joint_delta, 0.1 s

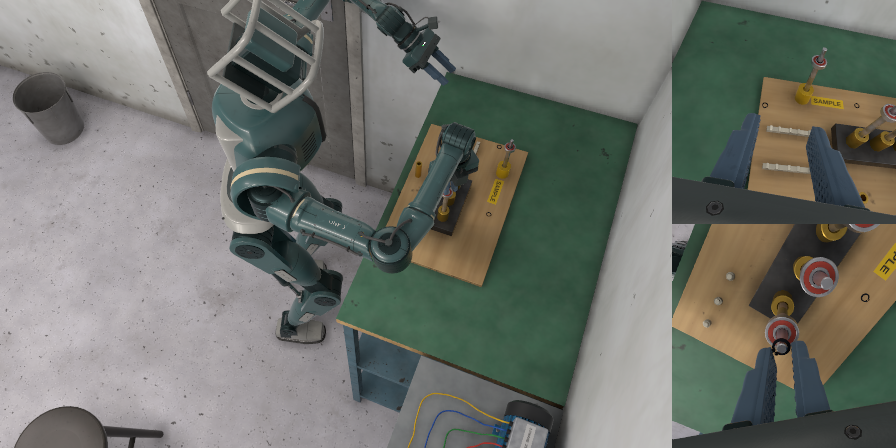R joints 92 31 -81 93 -87 100 -51, 480 -121 203, 0 1 -100, 92 39 0, 14. L joints 75 71 -64 130 63 -57 -142, 487 200 265, 72 -36 -59, -45 -89 -1, 39. Torso joints 420. Base. Camera 291 -1004 1601, -6 49 -87, 100 2 -6

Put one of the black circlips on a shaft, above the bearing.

R491502496504492491500498
